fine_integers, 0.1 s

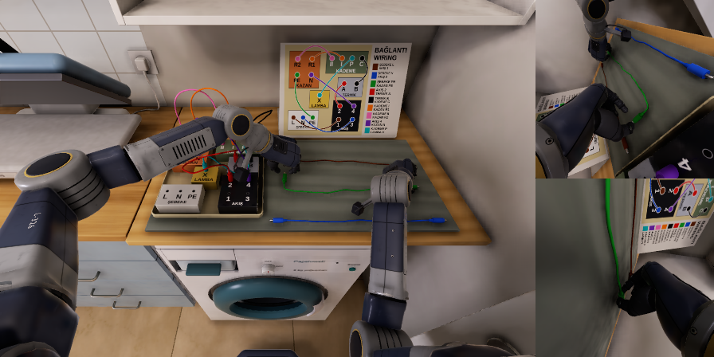R 554 -401 921, 7 -79 -61, 100 8 1, 3, tips 15 35 124, 15 61 127, 6 44 74, -10 41 66, -21 39 60. L 583 -47 958, 37 -4 -93, 12 99 0, 11, tips 15 -28 124, 15 -66 126, 7 -43 74, -10 -40 66, -21 -39 60. Base. Head 0 48. Camera 113 0 1450, 67 0 -75, 0 -100 0
55382,-40112,92086,15996,17240,-7785,260,1461,3498,12450,1514,6142,12685,647,4375,7388,-974,4065,6555,-2145,3913,5959,58261,-4677,95785,1616,27540,-323,1132,1530,-2834,12415,1501,-6584,12552,656,-4349,7400,-982,-4017,6584,-2103,-3896,5958,0,0,0,2,8394

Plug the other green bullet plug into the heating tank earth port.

55213,-40245,91838,16062,17312,-7828,0,1461,3598,12450,1614,5142,12585,642,4374,7378,-975,4064,6559,-2103,3917,5884,58261,-4710,95793,1618,27540,-316,1120,1527,-2845,12415,1482,-6588,12552,651,-4340,7400,-988,-4033,6573,-2077,-3887,5955,-6,-2,-2,0,8392
